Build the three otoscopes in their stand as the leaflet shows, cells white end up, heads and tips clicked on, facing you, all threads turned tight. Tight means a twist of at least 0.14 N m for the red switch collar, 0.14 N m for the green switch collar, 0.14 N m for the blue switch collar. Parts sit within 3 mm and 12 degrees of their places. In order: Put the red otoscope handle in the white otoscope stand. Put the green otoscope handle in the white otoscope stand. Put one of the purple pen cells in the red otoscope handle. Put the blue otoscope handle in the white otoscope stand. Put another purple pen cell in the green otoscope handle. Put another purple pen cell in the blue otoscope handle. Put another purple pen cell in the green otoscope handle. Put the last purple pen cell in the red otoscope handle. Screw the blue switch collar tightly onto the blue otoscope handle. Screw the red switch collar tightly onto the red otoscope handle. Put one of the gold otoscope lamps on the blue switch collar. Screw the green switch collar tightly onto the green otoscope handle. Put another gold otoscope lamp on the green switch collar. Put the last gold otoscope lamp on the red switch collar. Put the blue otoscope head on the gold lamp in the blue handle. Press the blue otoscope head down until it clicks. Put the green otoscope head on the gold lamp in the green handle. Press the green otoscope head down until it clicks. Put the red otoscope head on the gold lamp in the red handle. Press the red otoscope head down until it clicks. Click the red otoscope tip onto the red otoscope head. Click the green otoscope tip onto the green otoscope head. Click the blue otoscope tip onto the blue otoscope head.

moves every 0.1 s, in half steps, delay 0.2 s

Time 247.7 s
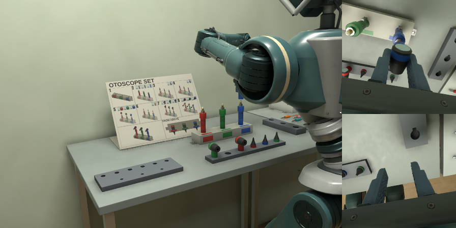C514 R623574571500600500590500544040e697528571 L573563589500600500589500545027e528506527

L498524499499500502500
L498522499
L500518500
L500514500
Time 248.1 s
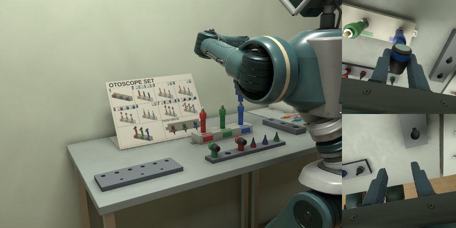C514 R623574571500600500590500544040e697528571 L572566589499600500589501545027e528508527

L500512500
L500512500
L497518500
L497524500
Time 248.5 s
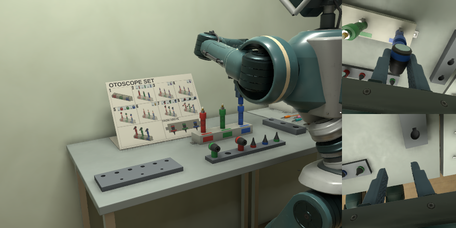C514 R623574571500600500590500544040e697528571 L573569589499600500589500545027e528509527

hold
hold
L500514497
L500506497
L501500498
